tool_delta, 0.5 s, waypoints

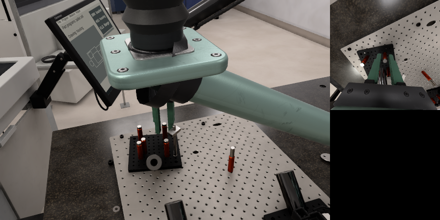R -22 410 550, 0 100 0, 97 0 -22, 22. Camera 454, -3 54 84, 100 5 0

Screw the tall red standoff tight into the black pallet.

R500500500500500500478
